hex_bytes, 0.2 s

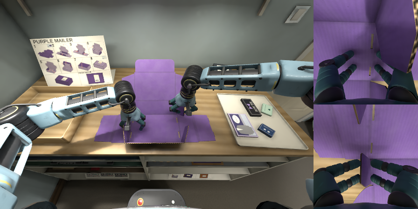R 124 452 357, 0 99 14, -100 0 -1, 18, tips 19 -17 109, 19 17 109, -19 18 109, -19 -17 109. L -113 493 294, 0 100 0, -100 0 -2, 48, tips 18 31 130, 19 -34 130, -19 -30 130, -19 29 130. Base. Head 0 49. Camera 510, 0 75 66, 100 0 0

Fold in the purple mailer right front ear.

818828889800800800F2680084D7D68007917BB80078C7BB80087C7BB8008008008008008007F8800800800800800800800800800800800800800800800800800
